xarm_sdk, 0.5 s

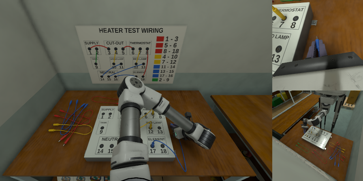R 647 -225 15, 70 25 -67, 33 -94 0, 12. Base. Head 0 39. Camera 255 0 612, 78 0 -63, 0 -100 0
arm.set_servo_cartesian([646.7, -224.8, 15.5, -179.8, -48.0, 19.4])
arm.set_gripper_position(91)
base.move(0.0, 0.0, 0.0)
head.move(0.1, 39.2)

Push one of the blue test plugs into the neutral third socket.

arm.set_servo_cartesian([647.7, -223.8, 125.9, -180.0, -36.9, 17.1])
arm.set_gripper_position(2)
